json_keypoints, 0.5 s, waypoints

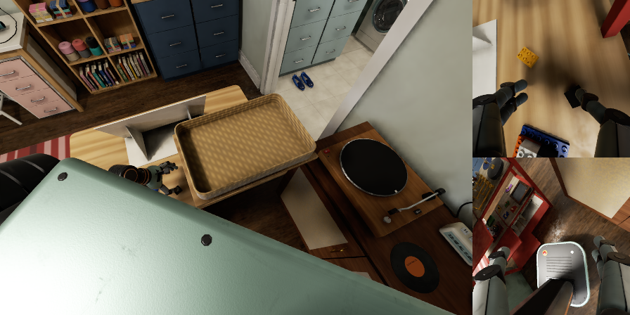R 170 -176 765, 48 34 -81, 0 -92 -39, 126, tips 0 -75 146, 12 74 147, -12 74 147. L 311 387 887, 44 -27 -86, -80 -55 -23, 75, tips 0 47 146, 12 -45 146, -12 -45 146. Base. Camera 110 23 1669, 44 18 -88, 37 -93 0
{"right": {"points": [112.0, -216.1, 861.8, 170.0, -108.2, 793.0, 169.3, -242.8, 736.4], "thumb": [0.0, -74.9, 145.6], "index": [11.5, 73.7, 146.7], "middle": [-11.5, 73.7, 146.7]}, "left": {"points": [258.0, 419.5, 989.9, 272.5, 360.2, 876.1, 348.8, 412.9, 898.3], "thumb": [0.0, 47.4, 145.6], "index": [11.5, -44.9, 146.3], "middle": [-11.5, -45.2, 146.4]}, "base": [0.0, 0.0, 0.000]}

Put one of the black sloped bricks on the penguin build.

{"right": {"points": [112.1, -215.0, 862.2, 170.0, -107.2, 793.2, 169.3, -242.0, 736.8], "index": [11.5, 73.6, 146.8], "middle": [-11.5, 73.6, 146.8]}, "left": {"points": [260.9, 418.4, 1006.0, 272.3, 369.4, 891.2, 335.8, 399.8, 907.3], "thumb": [0.0, 36.1, 145.7], "index": [11.5, -32.9, 146.3], "middle": [-11.5, -33.3, 146.4]}, "base": [0.1, 0.0, 0.000]}
